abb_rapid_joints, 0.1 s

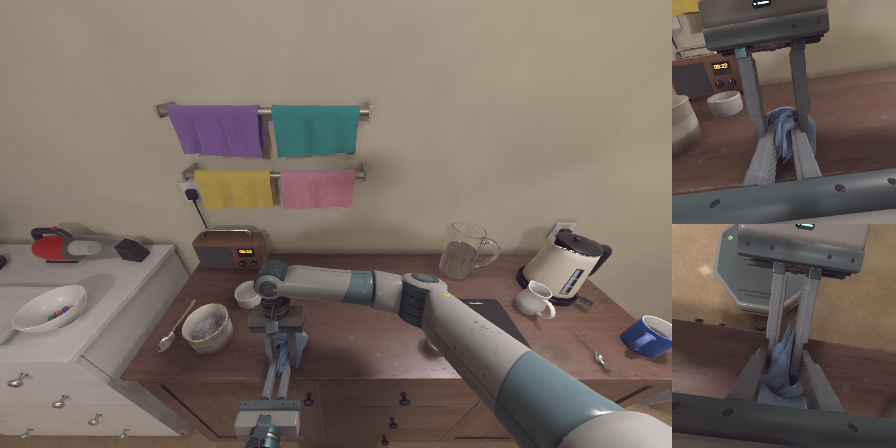R joints 63 -2 -84 89 76 -96 -90, 430 147 149, -24 0 -97, 0 100 0, 43. L joints 6 38 -77 129 -64 -82 85, 435 146 153, 98 1 -20, 1 -100 0, 19. Torso joints 751. Base. Head 0 35. Camera 142 2 801, 82 0 -57, 0 -100 0
T_ROB_R: MoveAbsJ [62.6,-2.4,-83.8,88.8,76.4,-96.4,-90.4], vmax, fine, tool0;
T_ROB_R: g_MoveTo 43.3;
T_ROB_L: MoveAbsJ [6.4,37.5,-77.4,129.3,-63.8,-81.9,84.9], vmax, fine, tool0;
T_ROB_L: g_MoveTo 18.8;
Set_torso [751.0];
Set_base [0.0,0.0,0.0];
Set_head [0.0,34.9];

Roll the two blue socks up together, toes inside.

T_ROB_R: MoveAbsJ [62.6,-2.3,-83.8,88.6,76.3,-96.3,-90.7], vmax, fine, tool0;
T_ROB_L: MoveAbsJ [5.8,37.6,-77.7,129.7,-64.5,-82.2,84.7], vmax, fine, tool0;
Set_base [-0.1,0.1,0.0];
Set_head [-0.1,34.9];
